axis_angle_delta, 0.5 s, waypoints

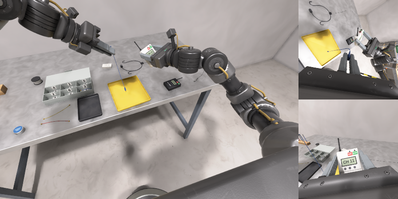R 654 -176 1100, 86 46 -23, 50 -85 16, 61. L 608 -13 1152, 19 -71 -68, -52 -66 55, 8. Camera 125 -22 1415, 62 -19 -76, -29 -96 0

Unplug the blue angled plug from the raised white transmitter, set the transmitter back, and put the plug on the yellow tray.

right position: 3.6 -2.7 -1.9; rotation: 0.30 0.15 -0.94 23.7; gripper: 5.1
left position: 0.2 0.7 -0.5; rotation: 0.73 -0.61 0.32 15.3; gripper: 0.0
